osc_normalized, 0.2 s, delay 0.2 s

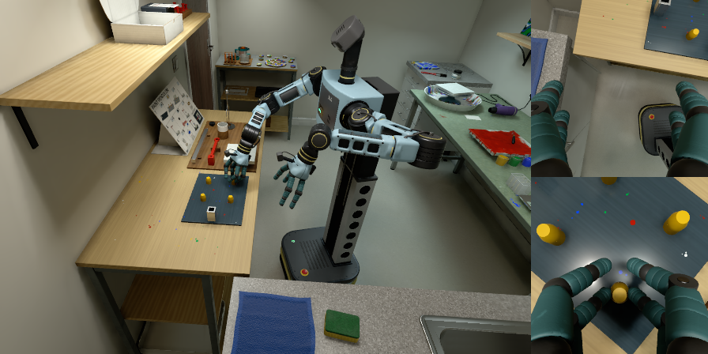R 543 54 51, 42 21 -88, 43 -90 0, 14, tips 19 -15 131, 19 15 131, -19 17 132, -19 -16 131. L 402 391 239, 42 -4 -91, -9 -100 0, 112, tips 19 66 131, 19 -66 131, -19 -66 131, -19 66 131. Base. Camera 648 1140 886, -19 -77 -60, -98 21 4

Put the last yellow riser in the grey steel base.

[-0.002, -0.004, -0.003, 0.000, 0.000, 0.000, 0.74, 0.000, 0.000, 0.000, 0.000, 0.000, 0.000, 0.000, 0.000, 0.000, 0.000, 0.006, 0.000, 0.000, 0.000, 0.000, 0.000, 0.000, 0.000, -1.00, 0.000, 0.000, 0.000, 0.000, 0.000, 0.000, 0.000, 0.000, 0.000, 0.000, 0.000, 0.000, 0.000, 0.000, 0.000]
